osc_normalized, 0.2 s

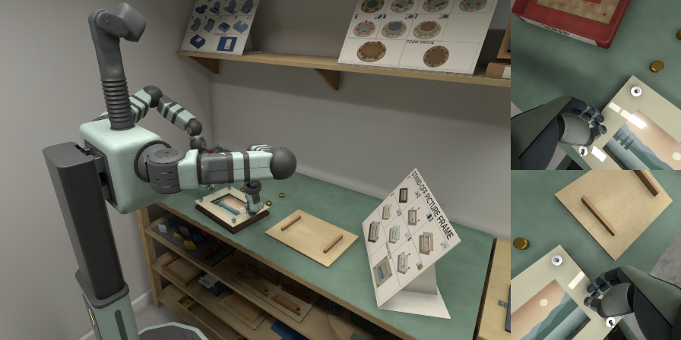R 435 -112 935, 4 71 -70, 3 -70 -71, 4, tips 13 35 104, 20 53 105, 6 49 105, -8 36 47. L 435 118 940, 3 -71 -71, -2 -71 71, 3, tips 13 -38 103, 19 -55 105, 6 -52 105, -9 -37 47. Base. Camera -276 -909 1617, 62 65 -43, 72 -69 -1

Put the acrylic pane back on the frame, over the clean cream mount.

[-0.004, -0.001, -0.020, 0.000, 0.000, 0.000, 1.00, 0.000, 0.000, 0.000, 0.000, 0.000, 0.000, 0.000, 0.000, 0.000, 0.000, 0.000, 0.000, -0.001, 0.002, -0.021, 0.000, 0.000, 0.000, 1.00, 0.000, 0.000, 0.000, 0.000, 0.000, 0.000, 0.000, 0.000, 0.000, 0.000, 0.000, 0.000, 0.000, 0.000, 0.000]
